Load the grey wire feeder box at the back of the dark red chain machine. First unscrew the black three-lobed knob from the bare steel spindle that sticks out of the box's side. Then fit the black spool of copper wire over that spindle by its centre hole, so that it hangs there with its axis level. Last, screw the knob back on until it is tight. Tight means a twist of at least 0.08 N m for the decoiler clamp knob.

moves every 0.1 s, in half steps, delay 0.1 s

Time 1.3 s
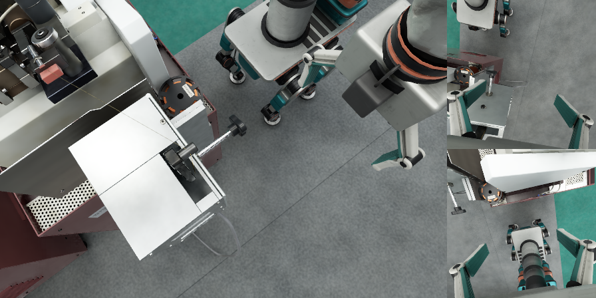C576 R479604383500600500440500580144e446536460 L539598286500600500560500420144e619536313

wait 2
R501504497499502498500
R504512494499502496500
R508520488499504492500
R513530482498506490500e489520487
R517538477497510486500e487526483
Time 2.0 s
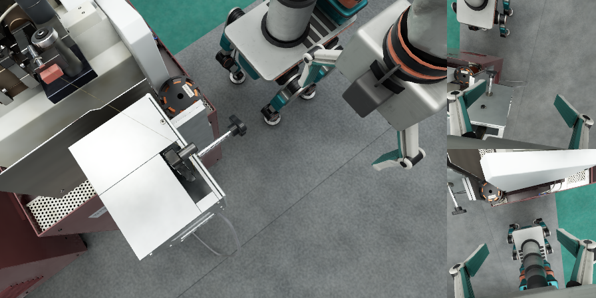C576 R479605382502600500441501581144e445537460 L539598286500600500560500420144e619536313

R522548473496512484500e484532480
R529558468496514478500e479542478
R534564464497518474500e476550475
R541572461498522471500e475558473
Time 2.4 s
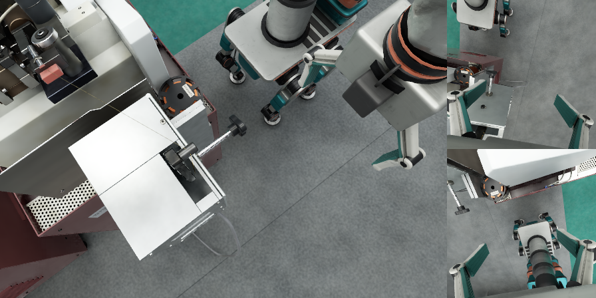C576 R483613378510599498446507584144e443542456 L539598286500600500560500420144e619536313

R549576458496524467500e472568472
R556582456497528465500e472574472
R564584455500532460500e471584473
R572588454502538454500e474592469
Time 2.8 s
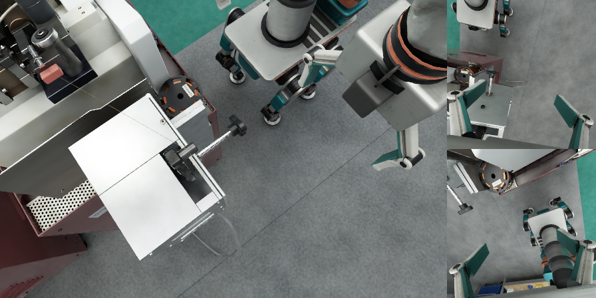C576 R490625371528596494460517590144e439553451 L539599286500600500560500420144e619536313

R578588452503542452500e473600474
R584588450506546449500e476608475
R588586450509550445500e482612475
R593584451513554442500e485624478
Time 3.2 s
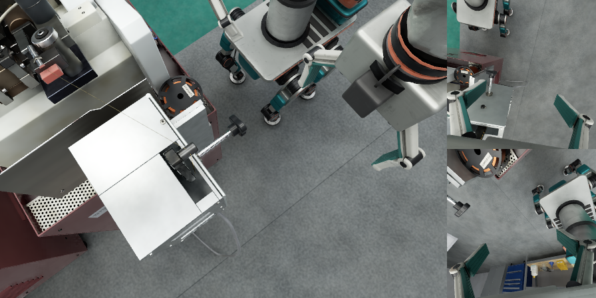C576 R503640363550586487487522597144e435568446 L539598286500600500560500420144e619536313

R592578449516556439500e488630485
R585562447514556439500e491634493
R571544444510552441500
R557526442506550440500
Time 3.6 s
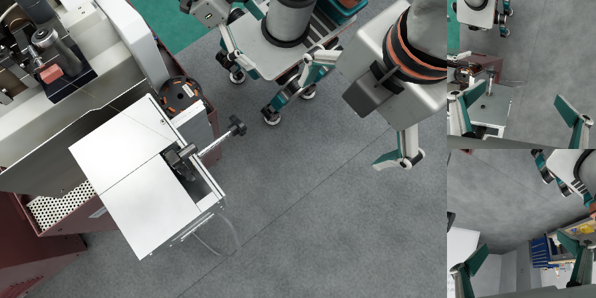C576 R518653354570567475523511597144e433589442 L539599286500600500560500420144e619536313

R544518441506552440500
R531516441507554440500
R520518444509556439500e516642537
R508520446511556438500e524646542
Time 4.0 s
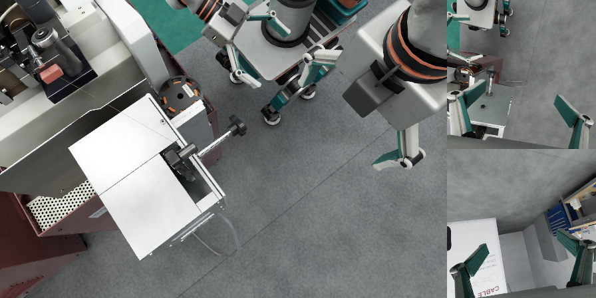C576 R527657344579543456551494586144e434611444 L539598286500600500560500420144e619536313

R494526449513558438500e533644548
R481526449513562438500e540632549
R471522451511564438500
R463514458510566441500
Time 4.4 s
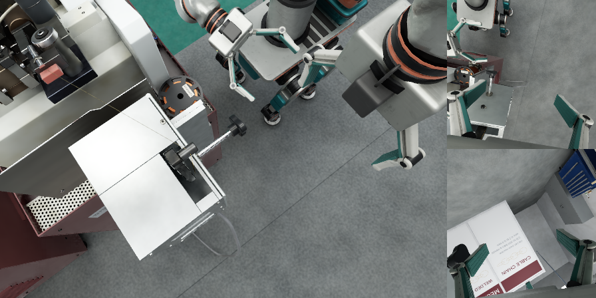C576 R527661336572520433569466564144e438633451 L539598286500600500560500420144e619536313

R453512466509564443500e541588540
R445512478507562444500e540578538
R440512488505560445500e544574539
R435514498503560445500e548572542
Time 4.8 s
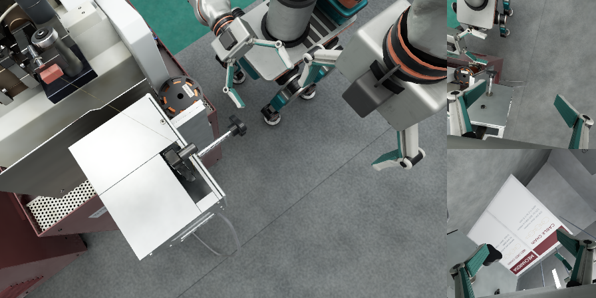C576 R521663329547505412571439535144e445649458 L539599286500600500560500420144e619536313

R433516510501558446500e551568541
R430522520500556449500e552564542
R431524528499554451500e551560541
R433524538498552454500e551554541
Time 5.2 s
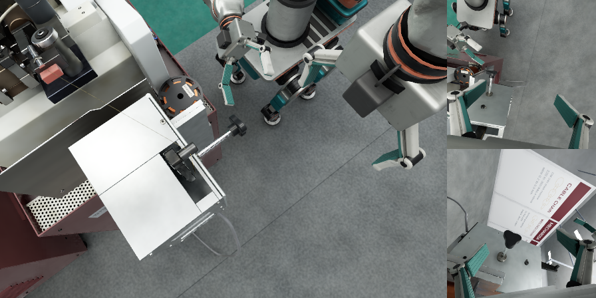C576 R510666330516497401556418512144e453660464 L539598286500600500560500420144e619536313

R435526543497550456500e551550539
R439526548495548459500e550546537
R445528553495546463500e549542535
R449526557494542466500e547536534
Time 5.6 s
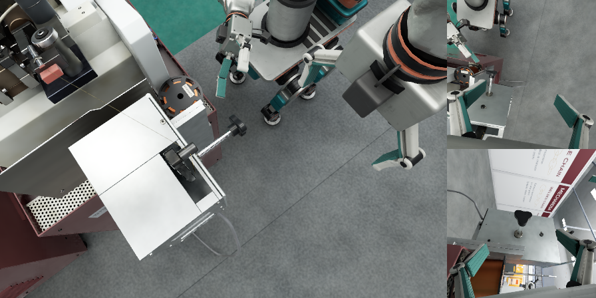C576 R499670337486495401534406500144e460668471 L539598286500600500560500420144e619536313

R453524558493540470500e543532531
R459522556495536474500e541528530
R465522554493534477500e538524527
R470520552495530481500e534520523
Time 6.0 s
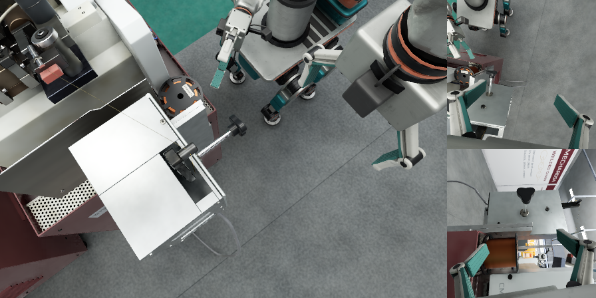C576 R490674346463497407516401497144e467674477 L539598286500600500560500420144e619536313

R475518548496526482500e531518520
R479514542497522486500e526516518
R484512536496520489500e523512515
R485508529497516493500e519510510
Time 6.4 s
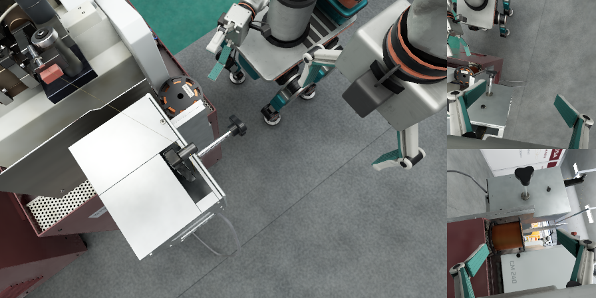C576 R486678354449499414504400498144e472677481 L539599286500600500560500420144e619536313

R491506521498512494500e514506508
R494504513499508496500
hold
R499500503
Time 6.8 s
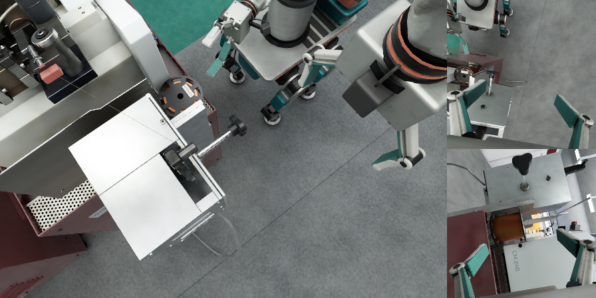C576 R484679358443500418500400500144e474678482 L539598286500600500560500420144e619536313

hold
hold
hold
R496500495500500500460
R493498486500500500460
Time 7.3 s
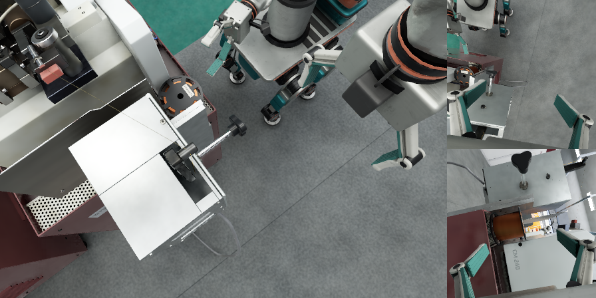C576 R484679359442500418500400500144e475678482 L539599286500600500560500420144e619536313

R484498474500500500460
R477496462500500500460
R472496453500500500460
R471496451500500500460
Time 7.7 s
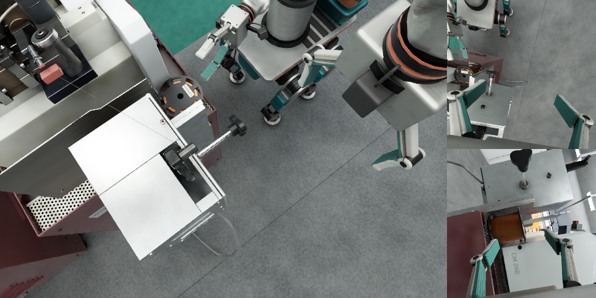C576 R481678354442500419500400500104e474677480 L539598286500600500560500420144e619536313

R471498457500500500460
R478498463500498500460
R482498475500500500468
R490500485e490492485
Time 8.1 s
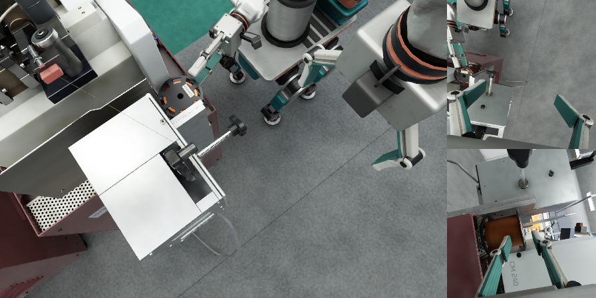C576 R477678347442500418500400500037e473676474 L539598286500600500560500420144e619536313

R495500491e492494490
Re492496496
hold
hold
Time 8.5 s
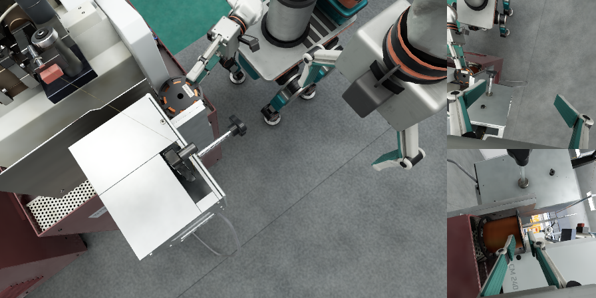C576 R476678346442500419500400500030e472675472 L539598286500600500560500420144e619536313

R501500502500500500470
hold
hold
R500500500
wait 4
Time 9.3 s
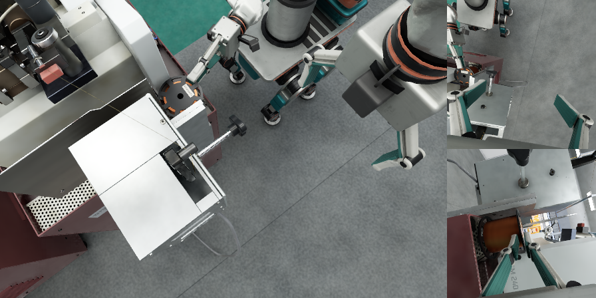C576 R475678346442499419500400500004e472675472 L539598286500600500560500420144e619536313

hold
hold
R502500499502500495500
R502498499505500492500
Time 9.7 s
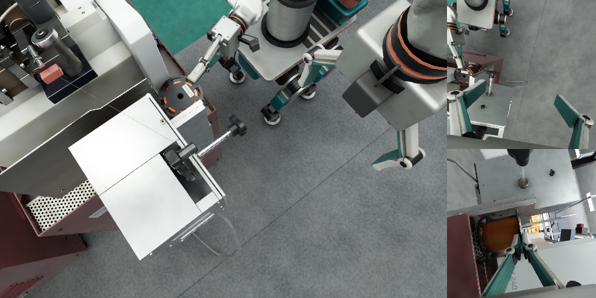C576 R476678346442499419501400500004e472675472 L539598286500600500560500420144e619536313

R502496499507500489500
R504494499507498489500
R504492499506498487500
R503490497506498487500
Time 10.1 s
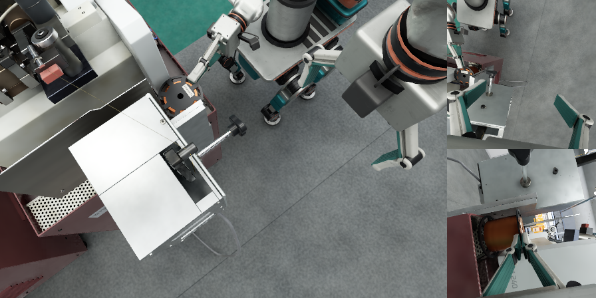C576 R476677346442506419497400495004e472675472 L539599286500600500560500420144e619536313

R503490497506500487500
R505488496506500487500
R505486496505500490500
R505486496505500490500
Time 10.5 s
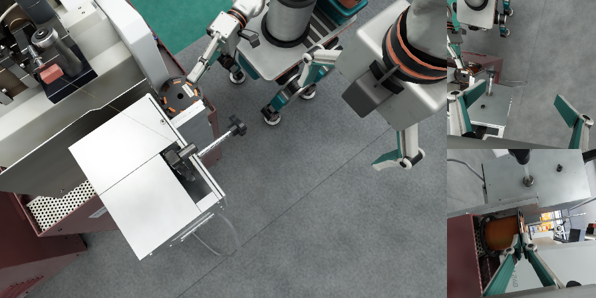C576 R475677346442514420491401489005e473675472 L539598286500600500560500420144e619536313

R504486494503500490500
R504486494501500491500
R504486494499500492500
R504484494499498492500
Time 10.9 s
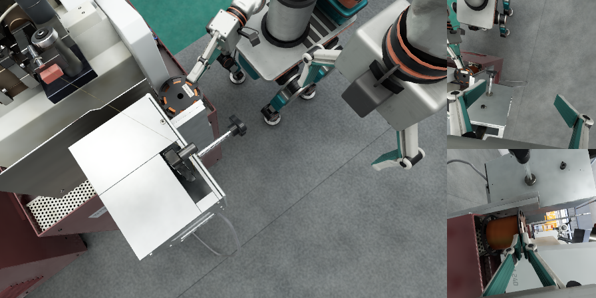C576 R475676346442519421488402485005e474675471 L539598286500600500560500420144e619536313

R504484494499500492500
R504484494499500492500
R504484494500500494500
R506484493500500494500
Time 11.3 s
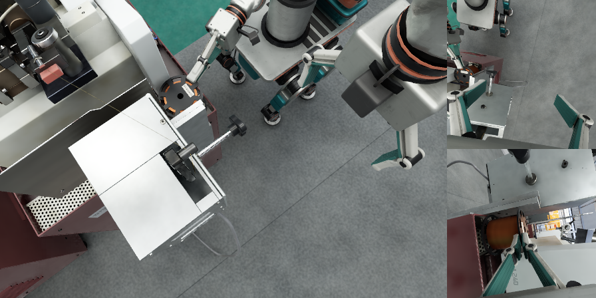C576 R475676346443523421485403483005e475675471 L539598286500600500560500420144e619536313

R505484492500500494500
R505484492497500493500
R505484492497500493500
R505484492497500493500
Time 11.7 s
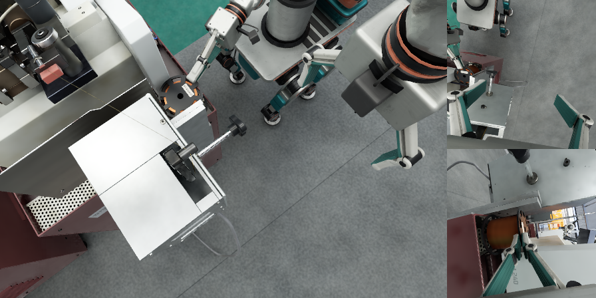C576 R475676346443526422483403481005e475675470 L539598286500600500560500420144e619536313

R505482492500500494500
R505482492500498494500
R505482492500498494500
R505482492497500493500
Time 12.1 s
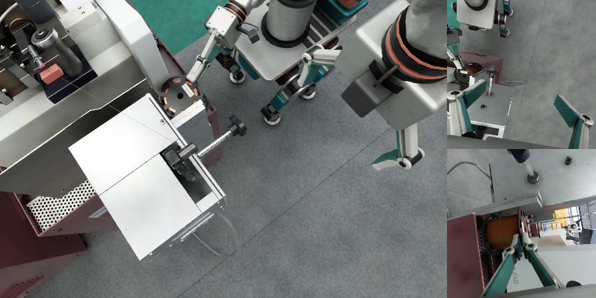C576 R475675345443529423480404478005e476676469 L539598286500600500560500420144e619536313

R505482490497500493500
R505482490497500493500
R505482490498500494500
R505482490498500494500
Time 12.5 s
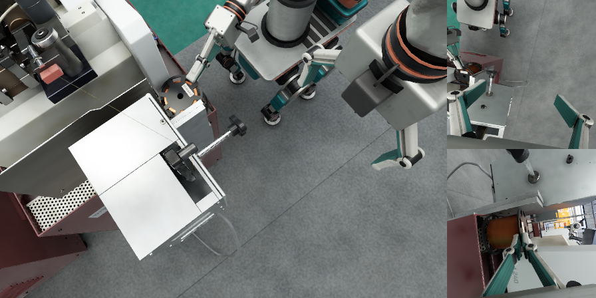C576 R475675345444532424478405476005e477676469 L539598286500600500560500420144e619536313

R507482489498500494500
R507482489497500493500
R507482489497500493500
R507480489497498493500
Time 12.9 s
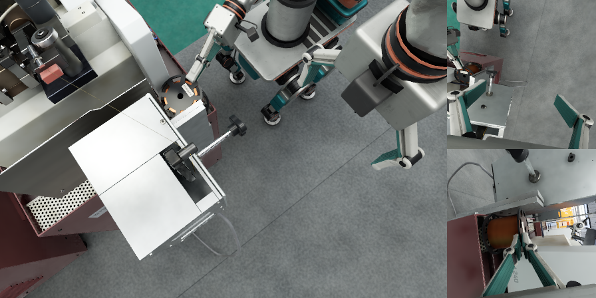C576 R475674345444535425476406474005e478676468 L539598286500600500560500420144e619536313

R506480487497498493500
R506480487499500492500
hold
R506480487497500493500
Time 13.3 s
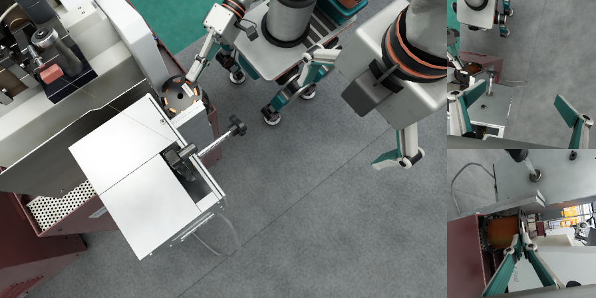C576 R475674345445539426473408472005e479676467 L539598286500600500560500420144e619536313

R506480487498498494500
R506480487497498493500
R506480487497498493500
R505480485497500493500
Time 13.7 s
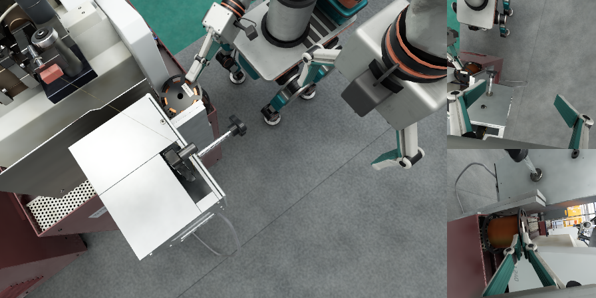C576 R475673345446542427471409470005e480676466 L539598286500600500560500420144e619536313

hold
R507480485498500494500
R507480485497498493500
R507480485497498493500e498494484
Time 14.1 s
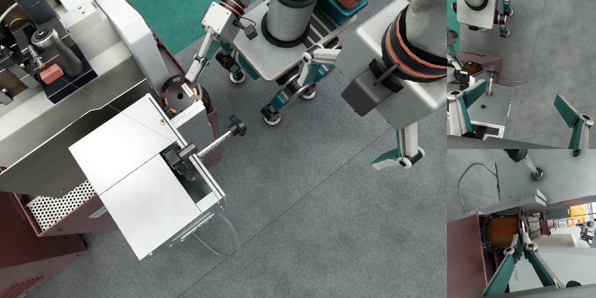C576 R475673345446545429469411468005e481676464 L539598286500600500560500420144e619536313

R507480485495498493500
R507480485495498493500
hold
hold
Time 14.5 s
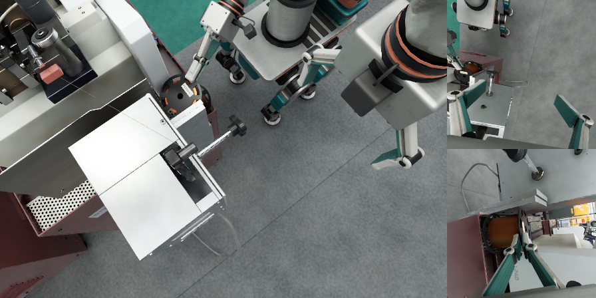C576 R475672345447547429466412466005e482675463 L539598286500600500560500420144e619536313

R507482485
hold
hold
hold
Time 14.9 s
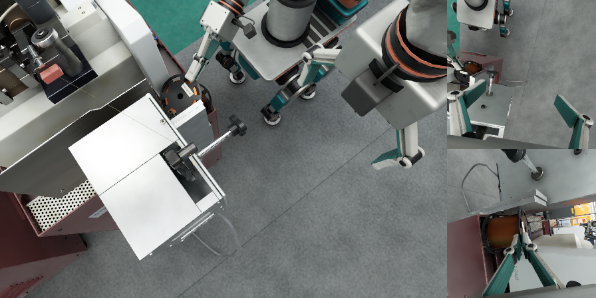C576 R475672345447548429466412466005e482675463 L539598286500600500560500420144e619536313

hold
L501504497
L499508498501502504500
L497512499504504505500e507506497
